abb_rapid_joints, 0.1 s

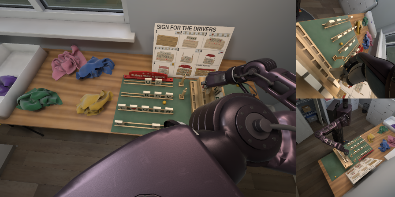R joints 101 136 -114 127 -94 54 107, 198 -441 182, 16 -41 -90, 58 77 -25, 8, tips 13 30 104, 19 51 104, 3 51 102, -8 34 55, -18 33 50. Torso joints 736. Base. Head -32 64. Camera 100 -36 656, 37 -23 -90, -53 -85 0
MoveAbsJ [100.7,135.9,-114.4,127.4,-93.7,54.2,106.7], vmax, fine, tool0;
g_MoveTo 8.1;
Set_thumb [12.7,30.5,104.0];
Set_index [18.6,51.5,104.1];
Set_middle [2.9,50.8,102.2];
Set_ring [-8.1,34.1,55.2];
Set_little [-17.7,32.9,49.7];
Set_torso [736.0];
Set_base [0.0,0.0,0.0];
Set_head [-32.0,63.9];

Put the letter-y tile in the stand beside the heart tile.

MoveAbsJ [98.7,134.4,-119.9,125.3,-96.0,46.7,106.2], vmax, fine, tool0;
g_MoveTo 0.0;
Set_thumb [12.8,38.0,101.7];
Set_index [18.4,48.4,103.2];
Set_middle [3.3,47.4,100.7];
Set_little [-17.2,32.9,49.2];
Set_torso [734.8];
